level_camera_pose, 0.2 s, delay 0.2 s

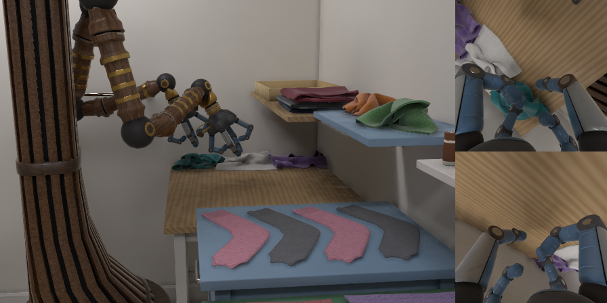R 36 408 1987, 50 87 1, 10 -7 99, 36, tips 0 -27 177, 34 0 132, 0 29 179, -34 0 133. L -145 407 2171, 41 91 1, 2 0 -100, 37, tips 0 27 177, 34 0 132, 0 -30 179, -34 0 132. Camera 1282, 0 20 98, 100 1 0
R509602747550587501510493599036t500500500i500500500m500500500r500500500 L464602793541591501502500400037t500500500i500500500m500500500r500500500

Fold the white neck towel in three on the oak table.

R510603749550587502508493599037 L465602793r500500501
